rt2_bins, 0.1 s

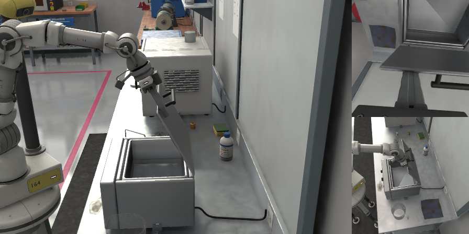R 433 384 416, 29 32 -90, -75 66 0, 0. Camera 1312 -371 895, -68 62 -39, 68 73 -2

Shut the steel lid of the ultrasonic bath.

0 119 118 116 122 133 128 255
